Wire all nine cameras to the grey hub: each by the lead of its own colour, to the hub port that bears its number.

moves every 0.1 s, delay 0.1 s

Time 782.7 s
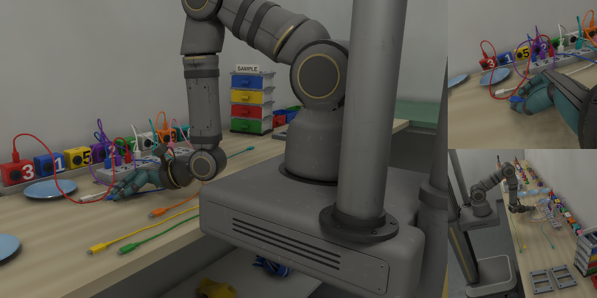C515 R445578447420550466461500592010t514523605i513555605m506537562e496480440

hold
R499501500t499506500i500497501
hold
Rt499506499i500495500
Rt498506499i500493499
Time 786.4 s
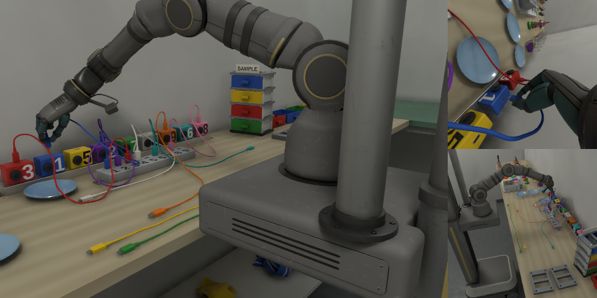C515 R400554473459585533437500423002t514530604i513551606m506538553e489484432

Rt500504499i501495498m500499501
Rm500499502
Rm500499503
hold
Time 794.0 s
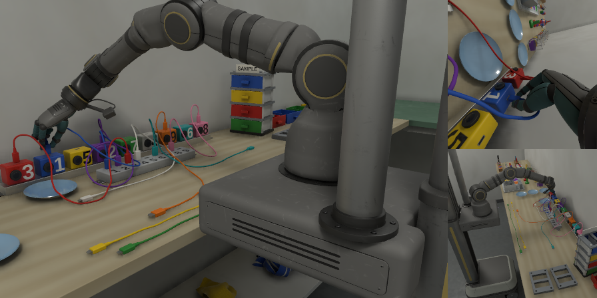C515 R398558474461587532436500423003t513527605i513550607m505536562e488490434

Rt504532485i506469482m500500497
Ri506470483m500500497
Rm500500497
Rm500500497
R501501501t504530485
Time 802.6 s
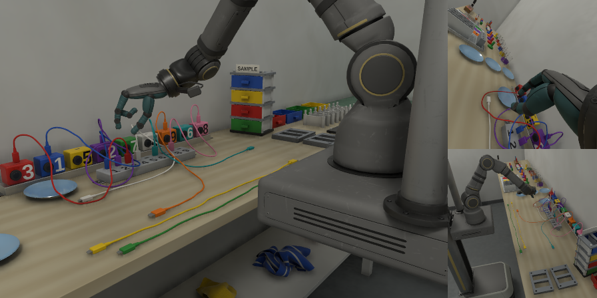C515 R451544456463592485410460480011t512523604i513556606m505536562e532458432

R530519474466519498500
R529519474466519497500
R529520474466519496500
R529521474466519495500
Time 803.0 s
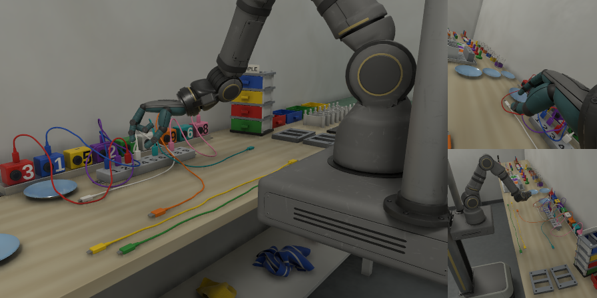C515 R460549447459582461409461513011t512523604i513556606m505536562e533457433

R529522474467518495500
R529524475467518494500
R527525475468518494500
R524529478471516494500e480520510
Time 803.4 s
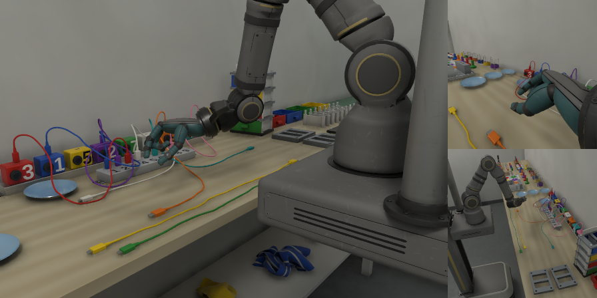C515 R469555438453567443413476543011t512523604i513556606m505536562e532459435

R521532481475514495500
R515534486482510496500
R511532491489507497500
R506526495
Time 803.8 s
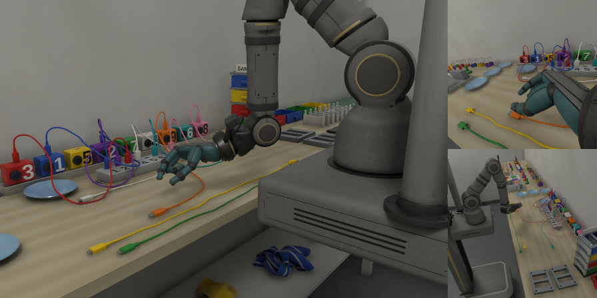C515 R475564431446552434421496561011t512523604i513556606m505536562e525466439

R503519498
R501511500
hold
hold
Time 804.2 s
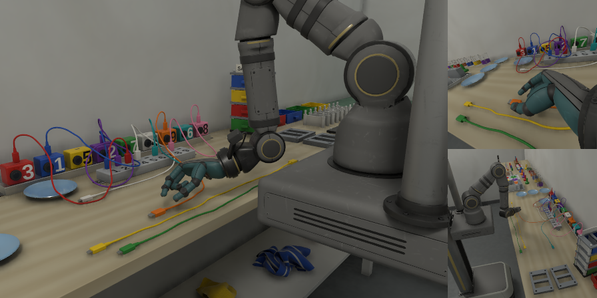C515 R477571430445550433423500563011t512523604i513556606m505536562e520472442

hold
hold
R498502500t500499500i499501500
R495505500
R490509499i500501500
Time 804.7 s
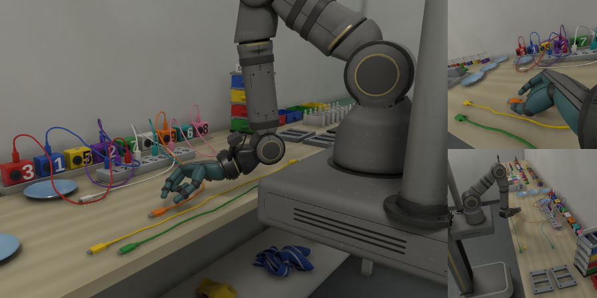C515 R477572430445550433423500563011t512522604i513556606m505536562e520473442

R488513499
R488514499499500500500
R491514499
R494512500
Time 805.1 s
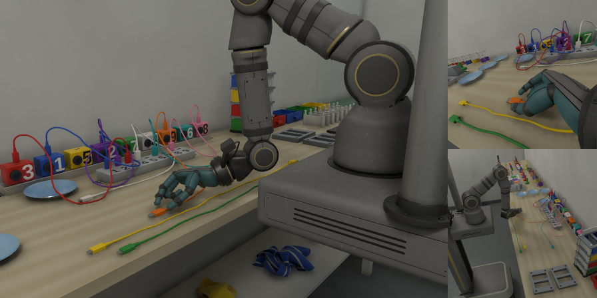C515 R473576430445550433423500563012t512522604i513557606m505536562e518476443

R497509500
hold
hold
R500502500
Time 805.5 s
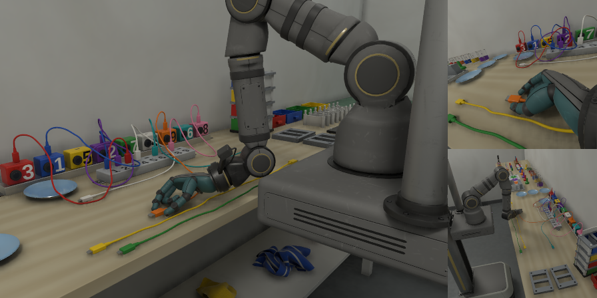C515 R472578429445550433423500563012t514522604i513557605m505536562e516479443

Ri499500500
Rt498499500
hold
Rt498502500i499497500
Rt499505500i500495500
R499501499
Rt499505500i500493500
Rt499505500i500493500
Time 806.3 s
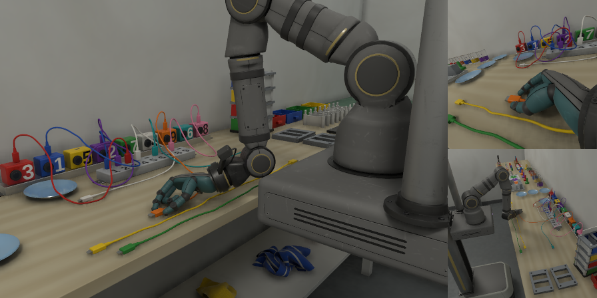C515 R472578430445550433423500563008t514525605i513555606m505536562e516480443

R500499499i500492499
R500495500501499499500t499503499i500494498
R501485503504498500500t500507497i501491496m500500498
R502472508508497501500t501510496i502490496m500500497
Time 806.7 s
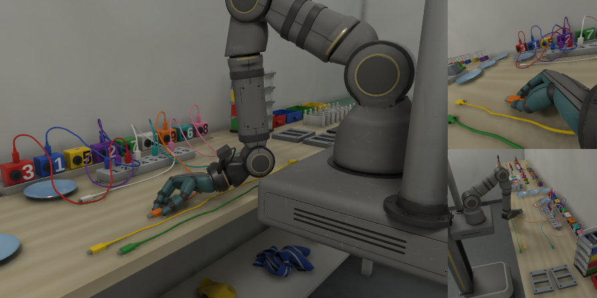C515 R472578429445550433423500563005t513526605i513551606m505536562e516479443

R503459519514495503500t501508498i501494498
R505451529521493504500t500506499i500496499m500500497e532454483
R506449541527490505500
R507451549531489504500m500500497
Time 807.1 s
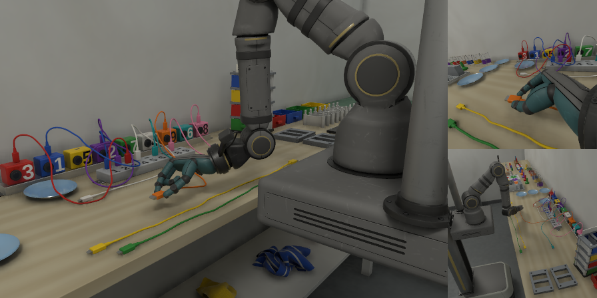C515 R472568434447557437420491559005t513526605i513550606m505537559e523469440

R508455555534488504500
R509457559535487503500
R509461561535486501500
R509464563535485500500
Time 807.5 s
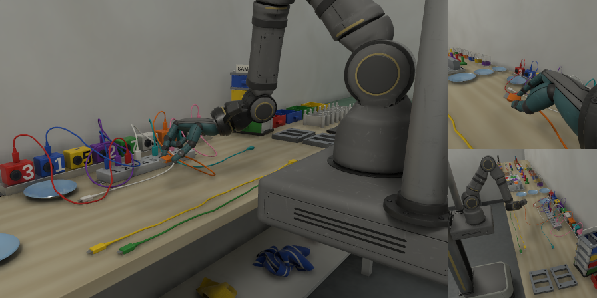C515 R475554450451574453414469542005t513526605i513551606m505537556e534458436

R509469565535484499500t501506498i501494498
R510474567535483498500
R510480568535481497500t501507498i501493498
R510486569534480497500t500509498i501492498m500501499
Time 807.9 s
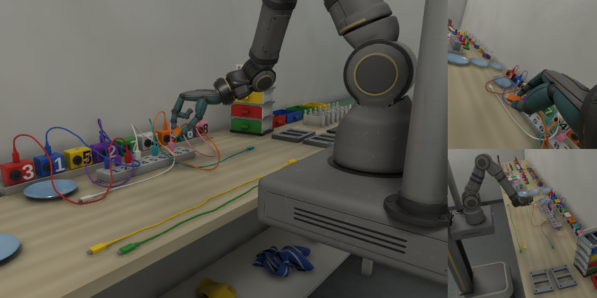C515 R477545470457587476410459513005t513526605i513551605m505537556e540454436

R509490570534478496500t501510497m500501498
R508494570534476496500t501511497i502490497
R506500570533475495500i502489496m500500498
R503507567533474495500
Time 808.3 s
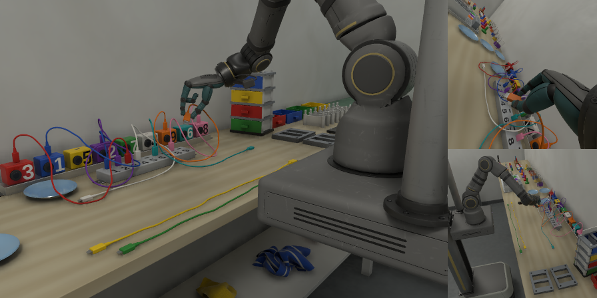C515 R480541492463593500410464477005t513527604i513551606m505538555e538458442

R497519562533472496500
R490530555532471497500
R484540545529473497500
R480546536524477498500
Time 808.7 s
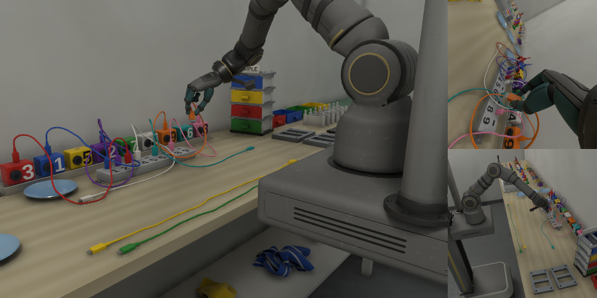C515 R480545513464591522420482442005t514527604i513550605m506537553e532469453

R479544526518483499500
R481539519512489500500
R486529512
R490519507
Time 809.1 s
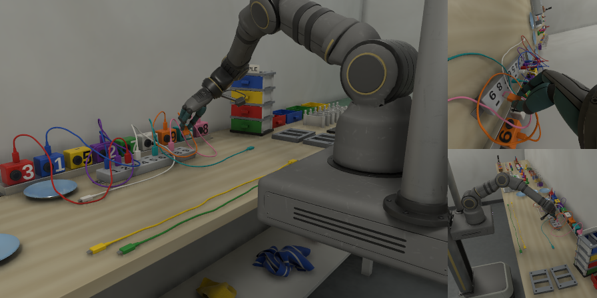C515 R474558523460585533435498424005t514527604i513550605m506537553e528483462

R495510504t501508498i501493498
Rt500505499i500496499
Rm500500501
Rm500500502
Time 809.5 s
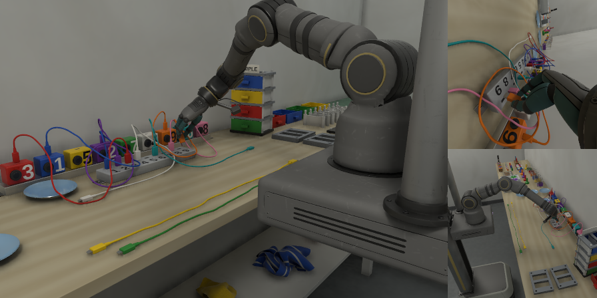C515 R472563525459584534436500423005t514526605i513551606m506537553e527488464

hold
hold
R499500501502499502500
R498501501504498505500
R498502502506497507500
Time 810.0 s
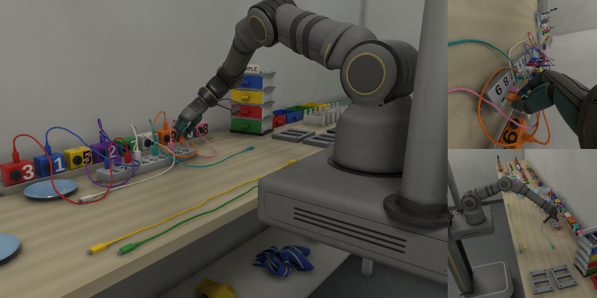C515 R472563525458584534436500423005t514526605i513551606m506537555e527488464

R498502502507497508500m500500501
R498502502507497508500
R498503502507497509500
R498503502507497509500
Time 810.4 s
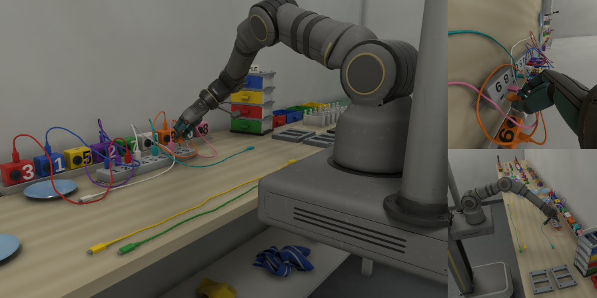C515 R471564525451578538439500421005t513526605i513551606m506537556e528488464

R499503503507497508500m500500501
R499504502505498506500
R499505501
R499505500
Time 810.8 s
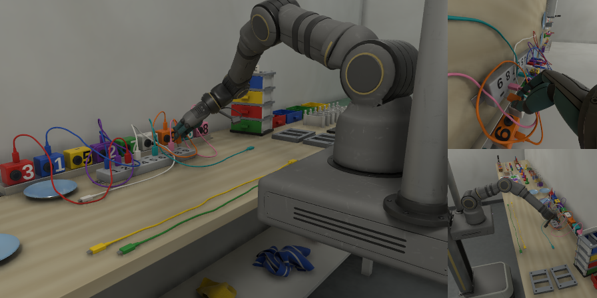C515 R470565526443571542441501419005t513526605i513551606m506537557e529488465

R500505500
R500504500
R500504500
R500503500498500498500
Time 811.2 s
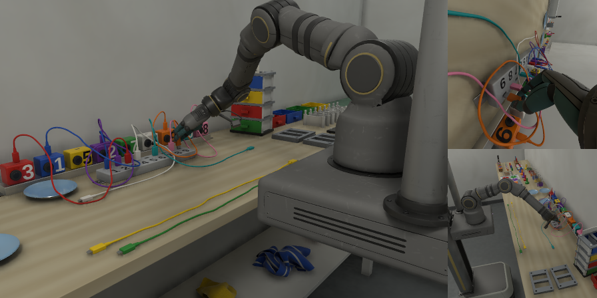C515 R469566526442570542442501419005t513526605i513551606m506537557e529489466

R501502500497500495500
R501500500495500493500
R501500500494500491500
R500500500494500491500t501506498i501494498
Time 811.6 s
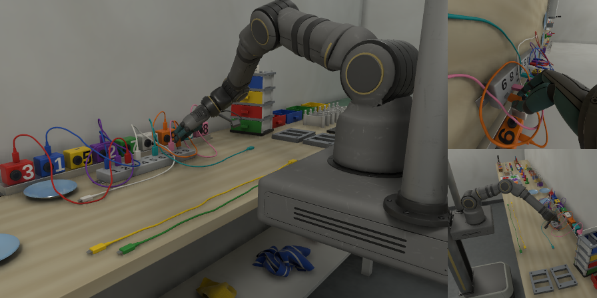C515 R470567526445573541442501419005t513527605i513551606m506537557e529490466

R500500500494500491500t501505499i501495499
R500500499494500492500t501506498i501494498
R501500500494500492500t501507498i501493498m500500499
R501500500494500492500i501492498m500500498
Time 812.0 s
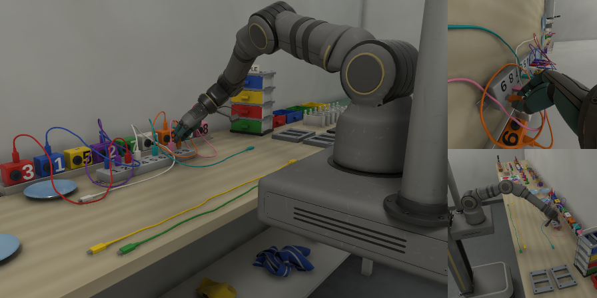C515 R470567526452580536442501419005t513527604i513551606m506537557e528492466

R501500500494500492500t501508498i501491498
R500500500496500494500i501492498m500500498
R499500501i502491497
Rt502509497i502490497m500500498
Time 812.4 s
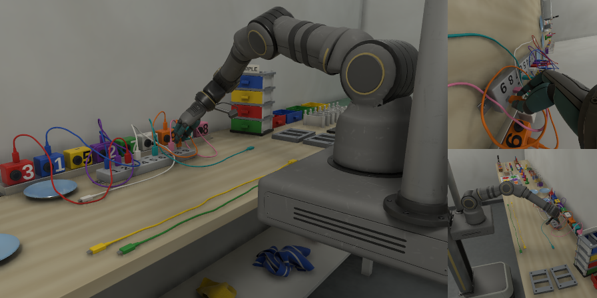C515 R470567526458586531442501419005t513527604i513551606m506537555e527495466

Rt502510497
hold
hold
R499501502499502500500t502515495i502484494
